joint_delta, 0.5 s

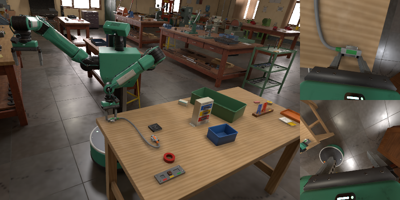R joints -1 132 8 86 132 -97 3, 465 -543 387, 0 0 -100, 0 -100 0, 110. L joints 116 -5 -123 99 102 -56 111, 499 -102 15, 18 3 -98, 26 -97 2, 53. Torso joints 506. Base. Camera 1659 -172 766, -85 25 -46, 24 97 8

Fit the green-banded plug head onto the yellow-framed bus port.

L511508515501513484490490 B500500500
